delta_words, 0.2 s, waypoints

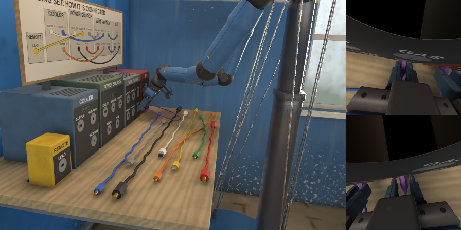R -136 363 1585, -49 87 10, 19 0 98, 29. L -154 363 1482, -49 86 9, 18 0 98, 16. Base. Camera 427, 1 26 97, 100 -5 0

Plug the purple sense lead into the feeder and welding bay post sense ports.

R right 0 L right 1 up 1 open 13 B500500500
